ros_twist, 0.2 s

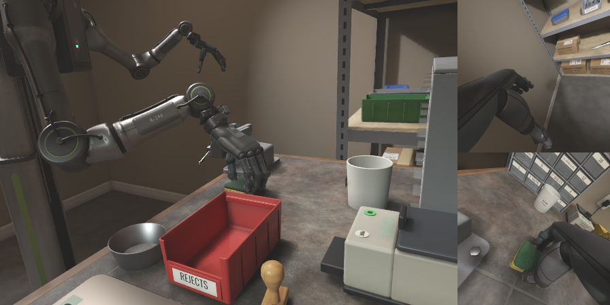R 572 -512 23, 0 0 -100, 70 -71 0, 49, tips 19 20 149, 25 87 150, 5 86 149, -15 82 145, -33 83 130. L 689 495 288, 0 0 -100, -100 0 0, 114, tips 18 13 147, 25 -124 148, 5 -124 149, -15 -125 145, -33 -123 122. Camera 368 -1253 337, 20 94 -28, 97 -23 -8

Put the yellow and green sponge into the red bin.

right_twist: {linear: {x: -0.120, y: 0.111, z: 0.004}, angular: {x: 0.00, y: 0.00, z: 0.00}}
right_gripper: {position: 0.035}
right_thumb: {thumb_x: 0.000, thumb_y: 0.000, thumb_z: 0.000}
right_index: {index_x: 0.000, index_y: 0.000, index_z: 0.000}
right_middle: {middle_x: 0.000, middle_y: 0.000, middle_z: 0.000}
right_ring: {ring_x: 0.000, ring_y: 0.000, ring_z: 0.000}
right_little: {little_x: 0.000, little_y: 0.000, little_z: 0.000}
left_twist: {linear: {x: -0.005, y: -0.001, z: 0.003}, angular: {x: 0.00, y: 0.00, z: 0.00}}
left_gripper: {position: 0.114}
left_thumb: {thumb_x: 0.000, thumb_y: 0.000, thumb_z: 0.000}
left_index: {index_x: 0.000, index_y: 0.000, index_z: 0.000}
left_middle: {middle_x: 0.000, middle_y: 0.000, middle_z: 0.000}
left_ring: {ring_x: 0.000, ring_y: 0.000, ring_z: 0.000}
left_little: {little_x: 0.000, little_y: 0.000, little_z: 0.000}
